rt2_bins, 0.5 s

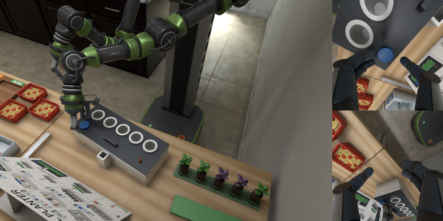R 560 -325 151, 8 12 -99, -84 54 0, 60, tips 0 -39 145, 12 38 146, -12 38 146. L 743 -134 122, 0 1 -100, 94 35 1, 53, tips 0 36 145, 12 -34 146, -12 -34 146. Base. Camera 1100 322 788, -62 -22 -75, -39 92 6

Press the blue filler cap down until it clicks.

0 128 128 128 128 128 128 133 128 128 128 128 128 128 128 128 128 128 128 119 128 130 128 148 128 128 128 128 128 128 128 128 128 128 128 128
